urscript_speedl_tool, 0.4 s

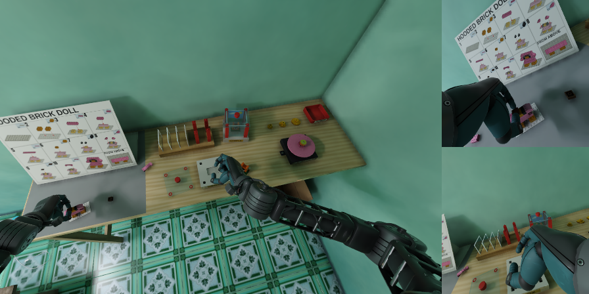R -27 596 246, -73 67 15, 21 0 98, 13, tips 18 27 106, 18 67 108, 7 43 74, -10 40 66. L -569 704 130, 1 100 1, 48 1 -88, 4, tips 17 -33 107, 18 -59 108, 7 -45 63, -10 -42 56. Base. Head -13 60. Camera 1516, 0 87 50, 100 0 0

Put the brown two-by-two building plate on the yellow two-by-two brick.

speedl(in_tool([0.000, 0.000, 0.000, 0.00, 0.00, 0.00]), a=5) # right
rq_move(221) # right
set_thumb([0.000, 0.000, 0.000]) # right
set_index([0.000, 0.000, 0.000]) # right
set_middle([0.000, 0.000, 0.000]) # right
set_ring([0.000, 0.000, 0.000]) # right
speedl(in_tool([0.005, -0.002, 0.008, 0.03, 0.09, -0.01]), a=5) # left
rq_move(255) # left
set_thumb([0.000, 0.000, 0.000]) # left
set_index([0.000, 0.000, 0.000]) # left
set_middle([0.000, 0.000, 0.000]) # left
set_ring([0.000, 0.000, 0.000]) # left
set_base([0.000, 0.000, 0.000])
set_head([0.00, 0.00])
